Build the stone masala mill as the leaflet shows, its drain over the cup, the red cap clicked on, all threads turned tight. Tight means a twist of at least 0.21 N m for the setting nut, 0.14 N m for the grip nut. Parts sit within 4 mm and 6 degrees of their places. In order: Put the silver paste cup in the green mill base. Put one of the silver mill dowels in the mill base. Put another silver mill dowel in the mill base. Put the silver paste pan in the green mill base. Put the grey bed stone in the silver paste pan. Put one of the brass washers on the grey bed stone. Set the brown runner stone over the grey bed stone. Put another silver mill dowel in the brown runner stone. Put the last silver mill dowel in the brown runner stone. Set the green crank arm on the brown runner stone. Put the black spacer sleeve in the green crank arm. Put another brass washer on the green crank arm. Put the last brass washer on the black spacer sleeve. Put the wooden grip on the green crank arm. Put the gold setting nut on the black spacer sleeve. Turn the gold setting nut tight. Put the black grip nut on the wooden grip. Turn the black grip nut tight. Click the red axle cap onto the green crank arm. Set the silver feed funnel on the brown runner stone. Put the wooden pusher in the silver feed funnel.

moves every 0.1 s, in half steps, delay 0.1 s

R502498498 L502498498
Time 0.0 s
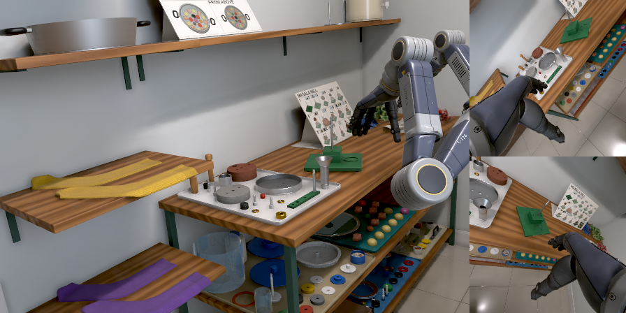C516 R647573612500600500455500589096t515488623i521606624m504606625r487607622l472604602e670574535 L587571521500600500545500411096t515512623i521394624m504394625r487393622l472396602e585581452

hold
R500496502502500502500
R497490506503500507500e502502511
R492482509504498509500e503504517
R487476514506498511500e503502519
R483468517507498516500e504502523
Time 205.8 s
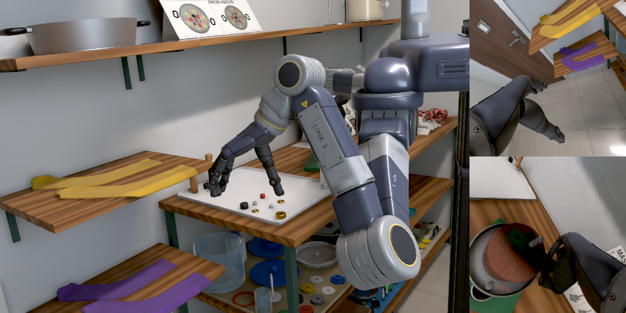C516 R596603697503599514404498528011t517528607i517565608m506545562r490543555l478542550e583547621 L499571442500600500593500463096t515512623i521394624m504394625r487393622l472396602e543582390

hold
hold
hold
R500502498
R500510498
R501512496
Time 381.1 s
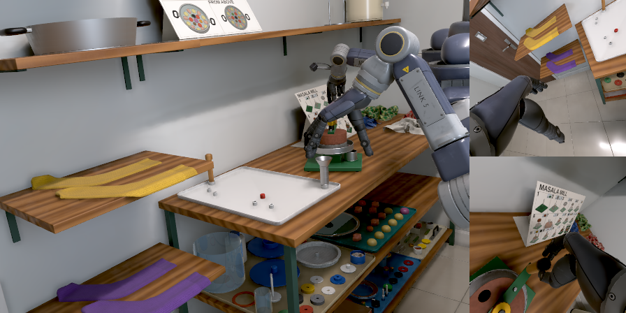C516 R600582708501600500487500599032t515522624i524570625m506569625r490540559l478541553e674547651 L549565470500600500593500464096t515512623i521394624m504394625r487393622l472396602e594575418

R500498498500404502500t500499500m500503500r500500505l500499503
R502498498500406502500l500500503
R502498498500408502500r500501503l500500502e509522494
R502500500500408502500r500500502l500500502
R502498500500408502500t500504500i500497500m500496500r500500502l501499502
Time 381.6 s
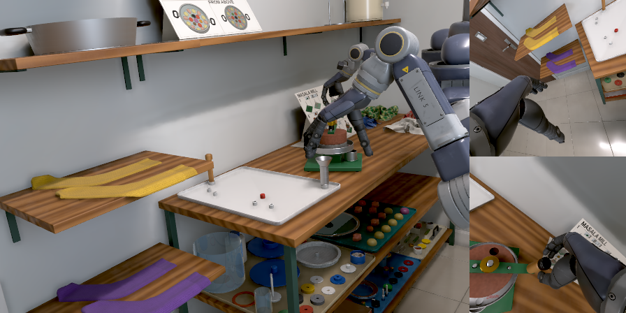C516 R600582708500600500411500545036t515521624i524572625m506572625r490540565l478540558e680553649 L549565470500600500593500464096t515512623i521394624m504394625r487393622l472396602e593575418

R500500498500406502500t500505500i500496500m500495500l501499502
R500500498500410500500t500505500i500496500m500495500
R500498498502442500500t500504500i500496500m500495500e451478513
Rt500504500i500496500m500495500
R505496497500498500500t500499500i500496500m500495500
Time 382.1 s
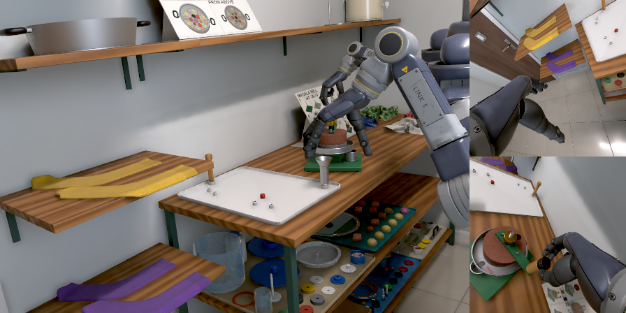C516 R599582708500600500400500494023t515526625i524566625m506564626r490540566l479539560e668551652 L549565470500600500593500464096t515512623i521394624m504394625r487393622l472396602e593575418

R503498496500506500500t500499500i500495500m500495500
R502500498500538500500t500504499i500499500m500498499
R504500499500574498500t501512498i499497499m500496498r500500498l500500498e562518483
R504498499500590500500t502518495i499494497m500493496r500500497
R501498496500592502500t503517495i499492497m500492496l501500497e547494486
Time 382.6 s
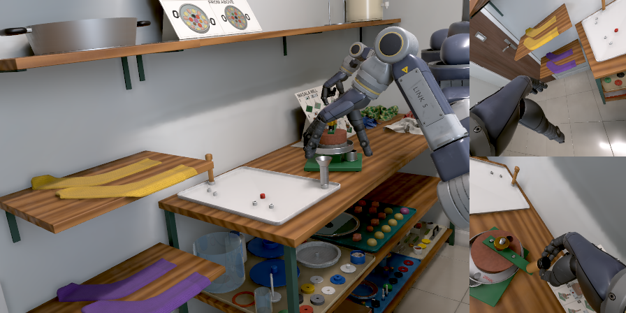C516 R600582708500600500412500547020t514529624i524565625m506563625r491540564l479539558e678553649 L549565470500600500593500464096t515512623i521394624m504394625r487393622l472396602e593575418

R499498496500592500500t503517495i499490497m500491496r500500497
R499496496500590500500r500500497l501501497
R498496498502592500500t504516496
R498496498502594498500r499500497l500500498e463466516
R498496498500596498500l500500498
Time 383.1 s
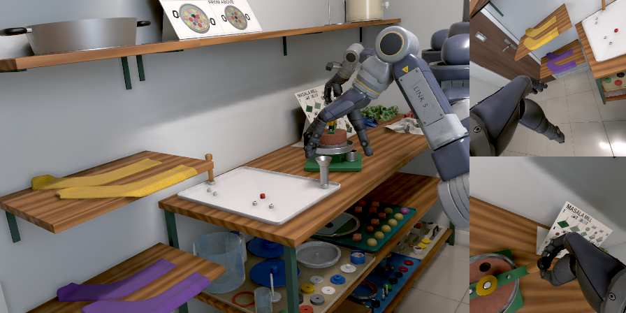C516 R600582708500600500471500596019t513528624i525564625m506562625r490540560l479540554e678547650 L549565470500600500593500464096t515512623i521394624m504394625r487393622l472396602e593575418

R498496498500596500500t505517495r500501497l500500498e427474519
R498496500502596500500
R498496500502594498500i498492498m499492497l500501499e406482513
R498496500500566498500
R498496500500528498500t506518495r499501499l500501499
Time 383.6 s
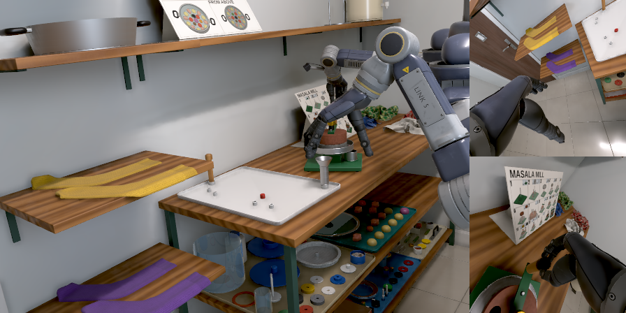C516 R600582707500600500550500586019t513528624i524564625m506562625r491541557l479541552e659542654 L549565470500600500593500464096t515512623i521394624m504394625r487393622l472396602e593575418

hold
hold
Rt505516496m500493498r500501499
R498498500500492500500t502507498i499496499m500497499r500501500
R498498500500458500500t499500500i500501500m500501500r500499500
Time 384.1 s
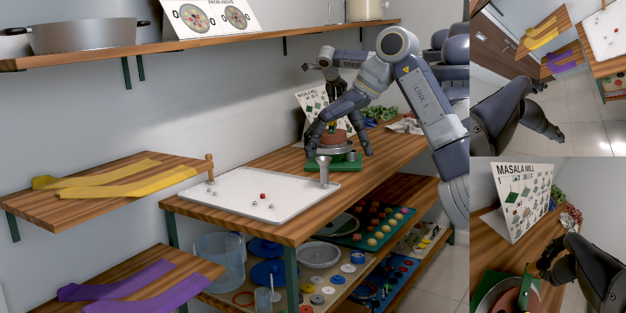C516 R600582707500600501551499586020t514528624i524564625m506562625r490542556l478541551e658542654 L549565470500600500593500464096t515512623i521394624m504394625r487393622l472396602e593575418

R500498500500422500500t500498500i500502500m500502500r500499500e574504493
R500498498498406500500t500497500i500503500m500503500
R500498498498404500500t500497500i500504500m500503500
R500498498500404502500t500495500i500506500m500508499r500500503l500499502e569526480
R502498498500404502500t501496500m501508499r500499504l500498505
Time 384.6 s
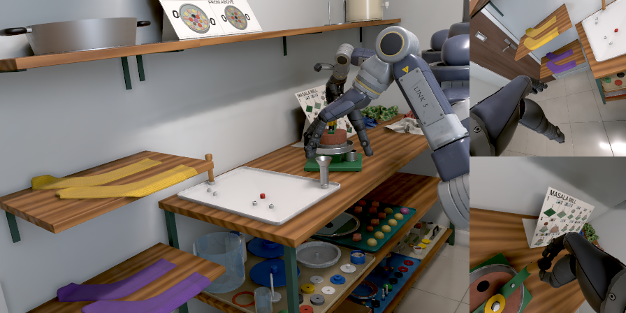C516 R599582707501600500462500593033t513522624i524571625m505570625r490541558l478540553e678546650 L549565470501600500593500464096t515512623i521394624m504394625r487393622l472396602e593575418

R504498499500406502500t501498500m501505500r500499507
R504498499500408502500
R502498500500410502500t501500500r500500504l501500502e492516501
R502500500500410502500t501504500i500497500m500498500r500500503l501500504
R502498498500406502500t501506500i500495500m500495500
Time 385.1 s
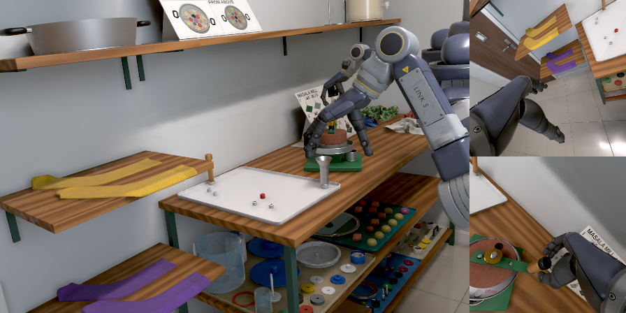C516 R600582707500600499405500531033t515523624i524571625m506572625r490540566l479539559e679552649 L549565470500600500593500464096t515512623i521394624m504394625r487393622l472396602e593575418

R500498498502406502500i500495500m500495500l500500502
R500498498502438500500t500504500i500495500m500495500
R501498496502476500500t500504500i500495500m500495500
R503498496500496500500t500499500i500495500m500495500
R502498498500504500500i500494500m500495500
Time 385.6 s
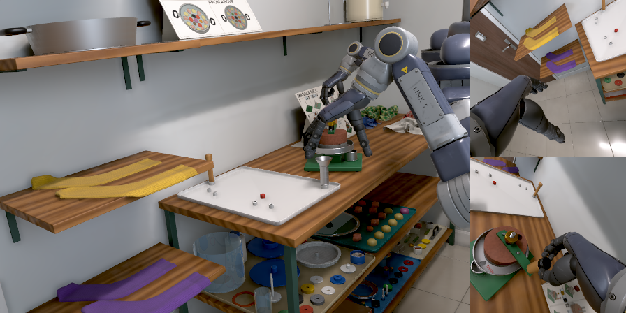C516 R599582707499600500400499494023t515526625i524564626m506565626r490540566l479539560e669551652 L549565470500600500593500464096t515512623i521394624m504394625r487393622l472396602e593575418

R502498498500534498500t500506499i499497499m500498499l500500499e534504492
R504500499500572498500t501515497i499496498m500496498r500500497l501500497
R506498499500590500500t502521494i499494497m499494496
R504498499500592500500t502518495i499492498m499493497r500500497l501501497
R500498498500592500500t502515495i498491497m500491496r500500497l501500497e522502492
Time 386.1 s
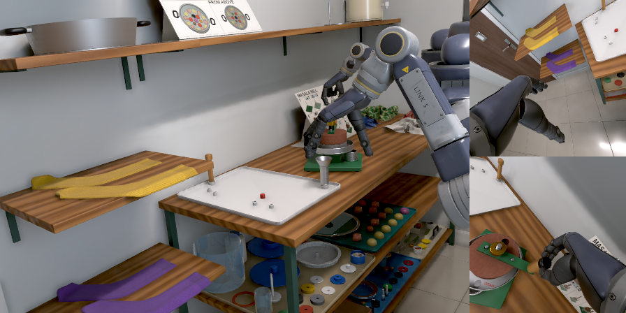C516 R600582707501600499420501560019t515530624i525564626m506565625r490540563l479540556e681552649 L549565470500600500593500464096t515512623i521394624m504394625r487393622l472396602e593575418

R500498500502592500500i498490497r500500497l500500498
R500498500502592500500r500500497l500500498
R502498498500594500500
R502498498500596500500m499492497r500501497l500501498e446474519
R502498498500596500500
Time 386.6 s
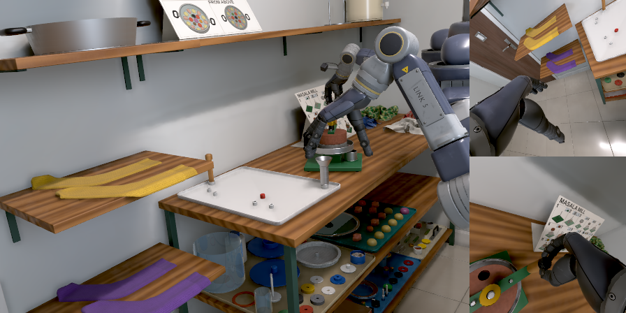C516 R600582707500600500487500599019t515529624i524563625m506564625r490540559l479540553e675548651 L549565470500600500593500464096t515512623i521394624m504394625r487393622l472396602e593575418

R502498498500596500500e419468518
R502498500500596500500t503515496i498492498m500493498l500501499
R502496498500570498500t501507498i499496499m500497499e428480507
R502498498500530498500t500501500i500501500m500501500l500500501
R504498499500482500500t500499500i500502500m500502500l500499501
